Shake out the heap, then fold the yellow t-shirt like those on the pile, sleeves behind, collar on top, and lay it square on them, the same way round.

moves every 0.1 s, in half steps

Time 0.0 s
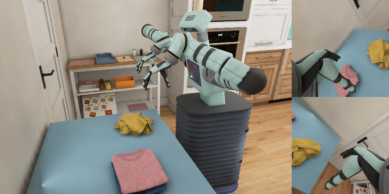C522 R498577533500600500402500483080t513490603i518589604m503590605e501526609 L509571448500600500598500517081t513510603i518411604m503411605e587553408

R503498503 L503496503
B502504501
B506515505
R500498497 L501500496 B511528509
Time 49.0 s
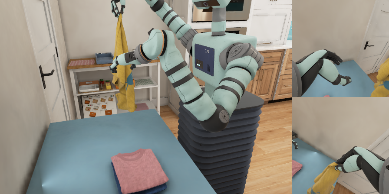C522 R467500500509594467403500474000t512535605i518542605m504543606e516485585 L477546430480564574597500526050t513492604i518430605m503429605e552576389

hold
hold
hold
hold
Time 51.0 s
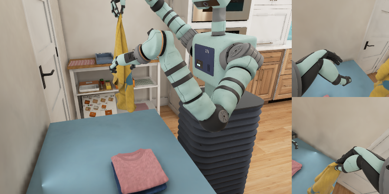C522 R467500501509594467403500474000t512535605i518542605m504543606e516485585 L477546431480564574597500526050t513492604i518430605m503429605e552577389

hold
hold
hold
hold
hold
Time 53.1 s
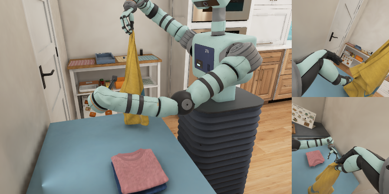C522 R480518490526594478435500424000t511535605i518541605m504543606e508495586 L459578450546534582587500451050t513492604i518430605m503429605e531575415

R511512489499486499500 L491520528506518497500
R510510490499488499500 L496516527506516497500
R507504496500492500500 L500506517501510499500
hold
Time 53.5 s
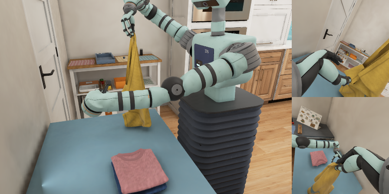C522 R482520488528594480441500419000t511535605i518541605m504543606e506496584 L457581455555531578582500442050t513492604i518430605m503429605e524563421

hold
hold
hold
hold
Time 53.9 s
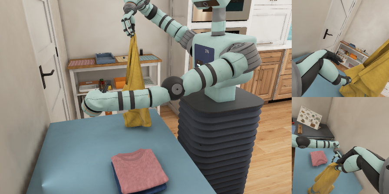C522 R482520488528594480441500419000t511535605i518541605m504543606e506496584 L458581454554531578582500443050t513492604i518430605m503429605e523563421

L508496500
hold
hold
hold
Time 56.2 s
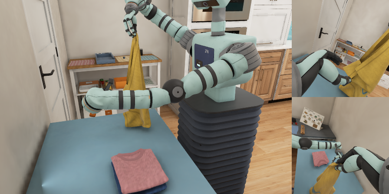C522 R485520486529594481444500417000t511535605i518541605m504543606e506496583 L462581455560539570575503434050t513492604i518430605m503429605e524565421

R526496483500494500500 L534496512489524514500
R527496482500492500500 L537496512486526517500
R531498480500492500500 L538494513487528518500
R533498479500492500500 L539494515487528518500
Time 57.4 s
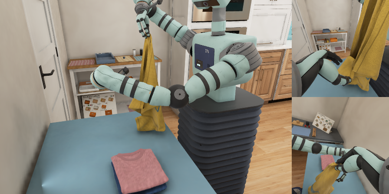C522 R499520476531594485456500410000t511535605i518541605m504543606e504494576 L480582461566571524534500406050t513492604i518430605m503429605e527570419

hold
hold
hold
hold
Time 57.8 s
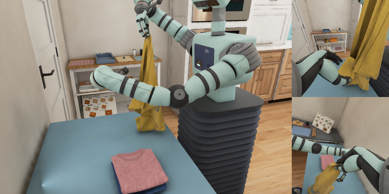C522 R499520476531594485456500410000t511535605i518541605m504543606e504494576 L480582461566571524534500406050t513492604i518430605m503429605e527570419

hold
L500496500
hold
L503498500
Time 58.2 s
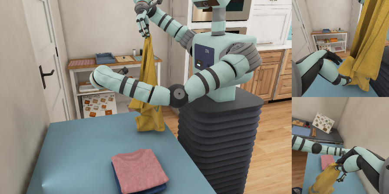C522 R499520476531594485456500410000t511535605i518541605m504543606e504494576 L480582461566571525534501406050t513492604i518430605m503429605e527570419

hold
hold
hold
hold
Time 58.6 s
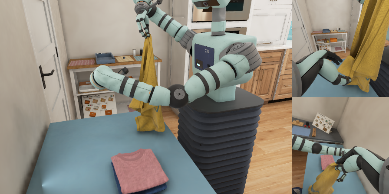C522 R499520476531594485456500410000t511535605i518541605m504543606e504494576 L480582461566571525534501406050t513492604i518430605m503429605e527570419

hold
hold
hold
hold
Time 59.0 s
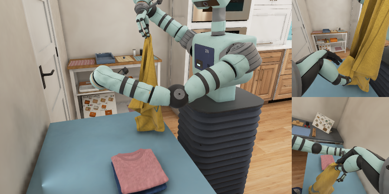C522 R499520476531594485456500410000t511535605i518541605m504543606e504494576 L480582461566571525534501406050t513492604i518430605m503429605e527570419

hold
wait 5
L520500506
L538506510
L545508509
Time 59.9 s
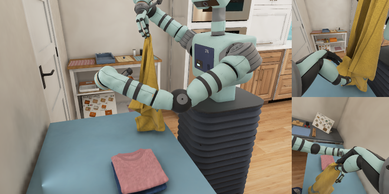C522 R499520476531594485456500410000t511535605i518541605m504543606e504494576 L485583462566571524534500406050t513492604i518430605m503429605e530574417

L545506509
L542506512
L538508510
L525504506
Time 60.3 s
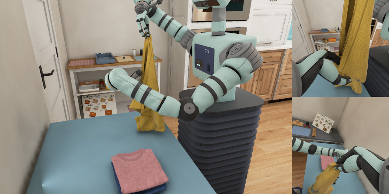C522 R499520476531594485456500410000t511535605i518541605m504543606e504494576 L493585464566571525534500406050t513492604i518430605m503429605e536581414

hold
hold
hold
hold
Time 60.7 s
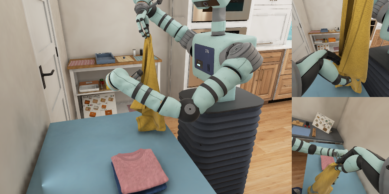C522 R499520476531594485456500410000t511535605i518541605m504543606e504494576 L493585464566571525534501406050t513492604i518430605m503429605e536582414

hold
hold
hold
hold
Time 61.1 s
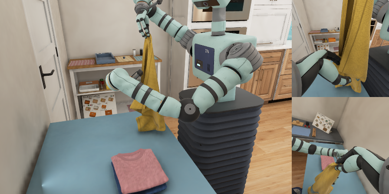C522 R499520476531594485456500410000t511535605i518541605m504543606e504494576 L494585464566571525534501406050t513492604i518430605m503429605e536582414

hold
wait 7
Lt500494500i500505500m500505500
hold
Lt500494500i500505500m500505500
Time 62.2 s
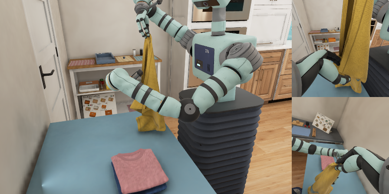C522 R499520476531594485456500410000t511535605i518541605m504543606e504494576 L494585464566571525534501406043t513488604i518433605m503433605e536582414

Lt500496500i500505500m500505500
Lt500496500i500505500m500505500
Li500505500m500505500
Lt500497500i500505500m500505500
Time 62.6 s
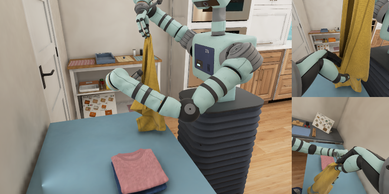C522 R499520476531594485456500410000t511535605i518541605m504543606e504494576 L494585464566571525534501406032t513483604i518439605m503438605e536582414

Lt500497500i500505500m500505500
Lt500497500i500505500m500505500
Lt500497500i500505500m500505500
Lt500497500i500505500m500505500
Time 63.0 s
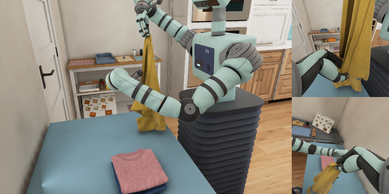C522 R499520476531594485456500410000t511535605i518541605m504543606e504494576 L494585464566571525534501406024t513481604i518444605m503444605e536582414

Lt500497500i500505500m500505500
Lt500496500i500505500m500505500
Li500505500m500505500
Lt499496500i500506500m500505500
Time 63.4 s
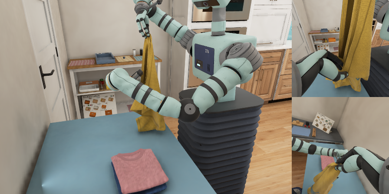C522 R499520476531594485456500410000t511535605i518541605m504543606e504494576 L494585464566571525534501406013t513476604i518451606m503451605e536582414

Lt499496500i500506500m500505500
Lt500496500i500506499m500505500
Lt500496500i500506499m500505500
Lt500496500i500505499m500505500
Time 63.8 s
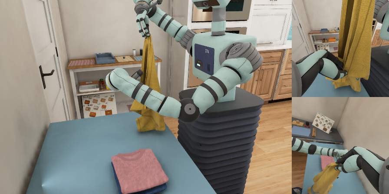C522 R499520476531594485456500410000t511535605i518541605m504543606e504494576 L494585464566571525534501406002t513472604i518458605m503457605e536582414

Lt500496500i500504499m500506500
Lt500495500
Lt500494500
Lt500493499m500501499
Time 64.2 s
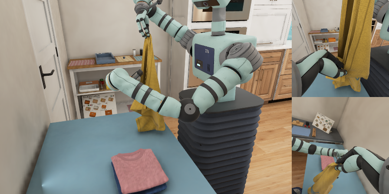C522 R499520476531594485456500410000t511535605i518541605m504543606e504494576 L494585464566571525534501406000t512471605i518459605m503462606e536582414

Lt500495499i500502499
Lt502486495i499509496m501504498
Lt503476490i497516493m501507496
Lt504469484i496519489m501509494
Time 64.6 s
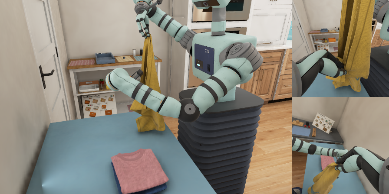C522 R499520476531594485456500410000t511535605i518541605m504543606e504494576 L494585464566571525534501406000t512469605i519460605m504464605e536582414

Lt505470485i496518490
hold
hold
hold
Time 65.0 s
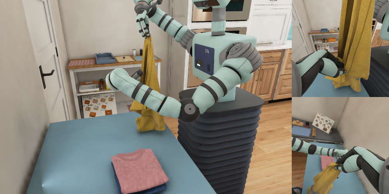C522 R499520476531594485456500410000t511535605i518541605m504543606e504494576 L494585464566571525534501406000t511467604i518460605m504465603e536582414

Lt504476488i497516491m500503497
Lt503491496i499502498m499490502
Lt501510500i500485501m499480502
Lt501516501i500481501m499479502
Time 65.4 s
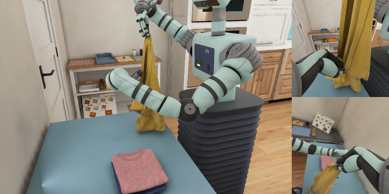C522 R499520476531594485456500410000t511535605i518541605m504543606e504494576 L494585464566571525534501406000t512466603i518456605m504456604e536582414

Lt501519501i499482500m499484500
Lt500510500m500491500
Lt500503500i500496500
hold
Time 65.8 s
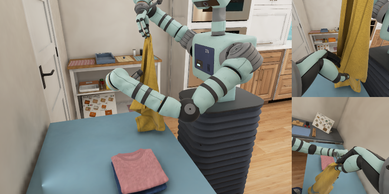C522 R499520476531594485456500410000t511535605i518541605m504543606e504494576 L494585464566571525534501406031t512483604i517439605m504440605e536582414

Li500501500
hold
hold
hold
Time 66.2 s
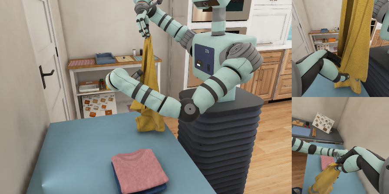C522 R499520476531594485456500410000t511535605i518541605m504543606e504494576 L494585464566571525534501406031t513482605i517439605m504439605e536582414

hold
hold
hold
hold
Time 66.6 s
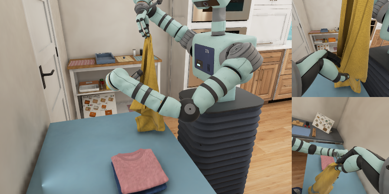C522 R499520476531594485456500410000t511535605i518541605m504543606e504494576 L494585464566571525534501406031t513482605i517439605m504439605e536582414

L506498500
L510498499
L511498497
L513498496
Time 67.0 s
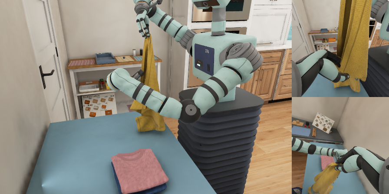C522 R499520476531594485456500410000t511535605i518541605m504543606e504494576 L495586464566571525534501406031t513482605i517439605m504439605e537583413

L514500497
L514500497
L511498497
hold
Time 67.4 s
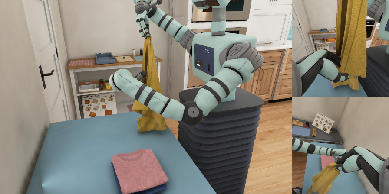C522 R499520476531594485456500410000t511535605i518541605m504543606e504494576 L497586463566571525534501406031t513482605i517439605m504439605e539584411

hold
hold
hold
hold
hold
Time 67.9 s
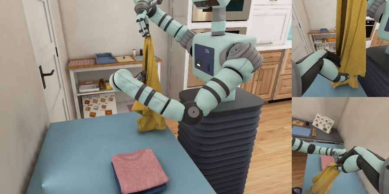C522 R499520476531594485456500410000t511535605i518541605m504543606e504494576 L497586463566571525534501406031t513482605i517439605m504439605e539584411

Lt500496500i500503500m500503500
Lt500494500i500505500m500505500
Li500505500m500505500
Lt500495500i500505500m500505500
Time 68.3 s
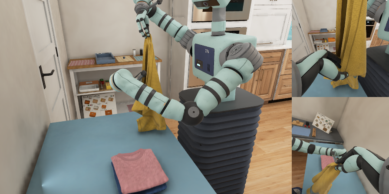C522 R499520476531594485456500410000t511535605i518541605m504543606e504494576 L497586463566571525534501406020t513477605i517444605m504444605e539584411

Lt500496500i500505500m500505500
Lt500495500i500505500m500505500
Lt500495500i500505500m500505500
Lt500495500i500505500m500505500
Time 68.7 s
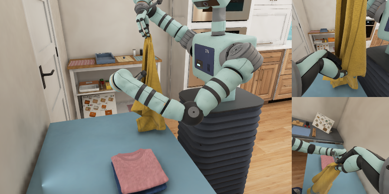C522 R499520476531594485456500410000t511535605i518541605m504543606e504494576 L497586463566571525534501406009t513471605i517450605m504450605e539584411

Lt500495500i500505500m500505500
Lt500495500i500506500m500505500
Lt500495500i500506500m500505500
Lt500494500i500506499m500505500
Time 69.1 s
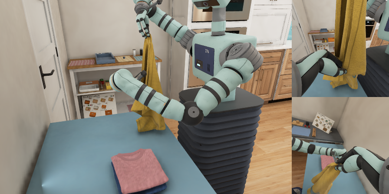C522 R499520476531594485456500410000t511535605i518541605m504543606e504494576 L497586463566571525534501406000t513468605i518455606m504456606e539584411

Lt500493499i500507498m500506500
Lt500492498i500505498m500504499
Lt501483494i499511496m500505497
Lt503472488i498517492m501509494
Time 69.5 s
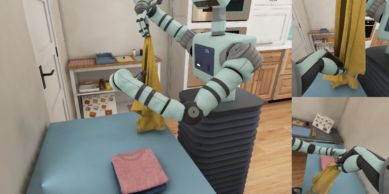C522 R499520476531594485456500410000t511535605i518541605m504543606e504494576 L497586463566571525534501406000t512467606i518457606m504458606e539584411

Lt504466483i497521489m501511493
Li497521489
hold
hold
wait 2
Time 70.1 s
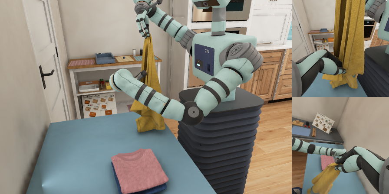C522 R499520476531594485456500410000t511535605i518541605m504543606e504494576 L497586463566571525534501406000t511465605i518458605m503458606e539584411

R497496508500504500500 L496488493496492504500
R493494518499508499500 L489480486494484508500
R493494521499510499500 L486476483496482510500
R491494520500510500500 L486474483494482508500
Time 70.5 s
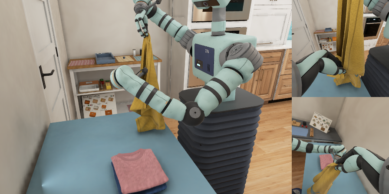C522 R497520479531594483451500413000t511535605i518541605m504543606e505494579 L495583461560575528543500410000t511465605i518458605m502458606e540583409

R490494521500510500500 L486474483493480510500
R488494523499510499500 L486472483494480511500
R488494523499512499500 L486470483494480511500t505468484
R487494524500512500500 L487468484493478510500
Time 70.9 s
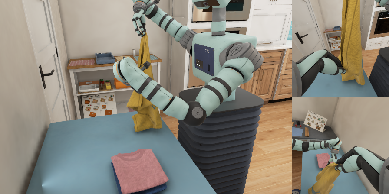C522 R494519484530593480444500417000t511535605i518541605m504543606e507495583 L490578457549580533557499418000t511465605i518458605m503458605e540582407

R486494525500512500500e513498519 L487466484491478511500e499494496
R484494527500514497500e513498521 L489464486491478511500
R481494527500514497500 L492460486490474513500
R480492528499516499500 L493458487489472511500
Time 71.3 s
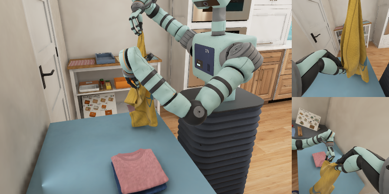C522 R490519489529593476436500423000t511535605i518541605m504543606e509495588 L487570453535587535571500430000t511465605i518458605m503458605e540579404

R479494529499518499500 L496456487487472510500
R476494529499518499500 L496452487484472510500
R476494529497518500500 L496448487483470508500e490462482
R474494528497518500500 L497448489483470508500
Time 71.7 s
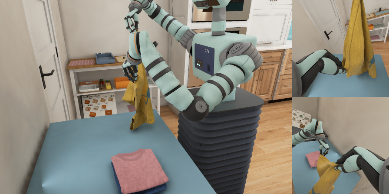C522 R484518496526592471426500433000t511535605i518541605m504543606e512496593 L485560450521593531585498447000t511465605i518458605m503459605e539572400

R473494529499518499500 L497448491484472510500
R473494529499518499500 L497448491486472508500
R476494527499518499500 L499446493484470507500
R476496524499518499500 L500446497483470508500e487440487
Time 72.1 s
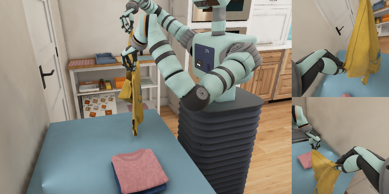C522 R478517502523591466417500444000t511535605i518541605m504543606e514497597 L483549448509597523595498468000t512465605i518458605m503459605e537560395

R477496522500518500500 L500448497484472507500e487438493
R481498521500516500500 L500450500484472504500e490430493
R481498518500514500500 L500452503486474503500
R481500518500514500500 L501454504486476500500
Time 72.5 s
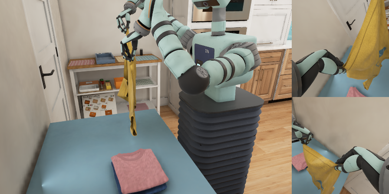C522 R473517506520591463412500453000t511535605i518541605m504543606e515497599 L482540448502599513599499487000t512464605i518458605m503459605e535544393

R484502515499514501500 L501456504487478498500
R487504515499514501500 L500458503489478500500
R489504514501512501500 L500458506487478501500
R489502511501512501500 L500460506487480501500
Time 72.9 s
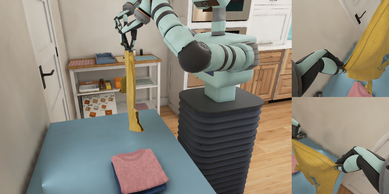C522 R469519510516591461407500463000t511535605i518541605m504543606e516498600 L482531449501600504600498505000t512464605i518458605m503459605e534527395

R490502510500512500500 L501464504490480501500
R490502510500510500500 L501466504492480500500e498448524
R491502508500510500500e503496500 L501466507490482498500
R491502508500510500500 L501468507490484501500
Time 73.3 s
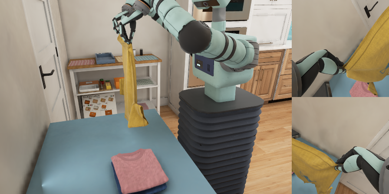C522 R465520512512591459404500472000t511535605i518541605m504543606e517498601 L481523450502600494598499522000t512464605i518458606m503459604e535514399

R496500504 L503480503493490501500
hold
L504496499
hold
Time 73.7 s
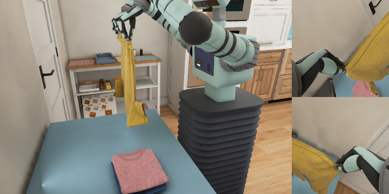C522 R464520513511591459404500474000t511535605i518541605m504543606e517498601 L481520450502600491596500526000t512464605i518458606m503460604e535510401

hold
hold
R506496500
hold
